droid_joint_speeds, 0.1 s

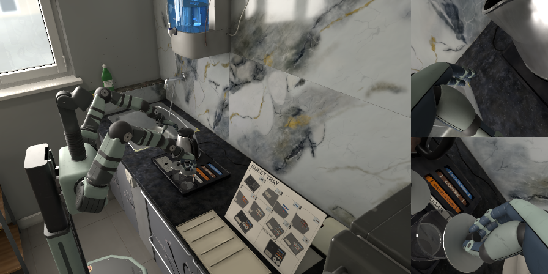R joints 151 -7 28 103 16 -10 5, 538 -21 972, 1 0 -100, 98 20 1, 11, tips 13 27 104, 17 51 105, 3 51 105, -11 46 102. L joints 149 39 8 96 30 -6 -27, 561 409 940, 0 0 -100, -96 -28 0, 81, tips 12 19 99, 17 -97 101, 3 -98 100, -11 -99 97. Torso joints 647. Base. Camera 162 -1299 1928, 30 81 -50, 93 -36 -3

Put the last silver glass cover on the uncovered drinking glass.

[-0.06, -0.17, 0.11, -0.11, 0.06, -0.01, 0.15, 1.00, 0.000, 0.000, 0.000, 0.000, 0.000, 0.000, 0.000, 0.000, 0.000, 0.000, 0.000, 0.000, 0.00, -0.01, 0.01, 0.00, 0.01, 0.00, 0.01, 0.01, 0.000, 0.000, 0.000, 0.000, 0.000, 0.000, 0.000, 0.000, 0.000, 0.000, 0.000, 0.000, 0.000, 0.000, 0.000, 0.00]
